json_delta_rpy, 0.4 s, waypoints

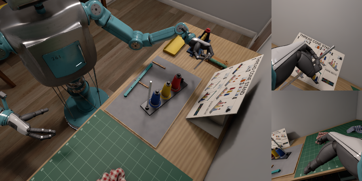R 448 -205 209, 10 86 -50, 99 -12 0, 96, tips 15 -12 123, 21 106 124, 4 106 125. L 615 563 244, 74 -58 -34, -64 -76 -12, 0, tips 18 -37 105, 19 -55 108, 6 -45 63. Base. Camera 878 -73 860, -44 33 -84, 59 81 1

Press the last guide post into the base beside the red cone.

{"right": {"position": {"x": 0.0, "y": -0.1, "z": 0.0}}, "left": {"position": {"x": -30.8, "y": -5.6, "z": 7.4}, "rotation": {"roll": -13.7, "pitch": -10.1, "yaw": 8.3}, "thumb": {"thumb_x": 1.5, "thumb_y": -15.6, "thumb_z": -9.7}, "index": {"index_x": 3.9, "index_y": 15.9, "index_z": -11.0}, "middle": {"middle_x": 0.0, "middle_y": -0.1, "middle_z": 0.0}}, "base": {"forward": 0.1, "left": 0.0, "turn_left": 0.0}}
